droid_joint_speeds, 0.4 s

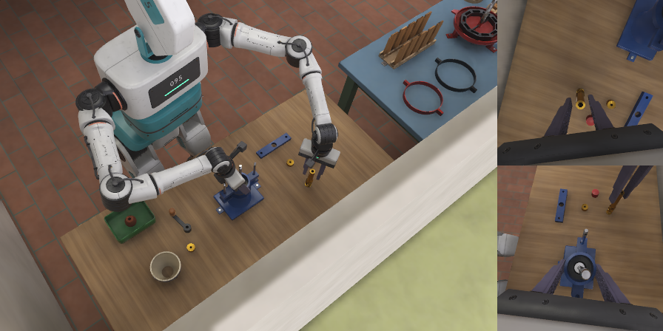R joints 92 28 -98 103 -87 62 -6, 442 4 130, 5 34 -94, 99 -16 0, 72. L joints 94 30 -109 65 -79 76 -35, 583 237 90, 0 0 -100, -93 -38 0, 41. Torso joints 339. Base. Camera 942 -532 1546, -32 37 -87, 70 71 4

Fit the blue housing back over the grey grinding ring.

[-0.06, -0.01, -0.05, -0.01, -0.07, -0.06, 0.00, 0.52, -0.01, 0.00, 0.00, 0.00, 0.00, -0.01, 0.00, 0.68, 0.007, 0.000, 0.000, 0.000]
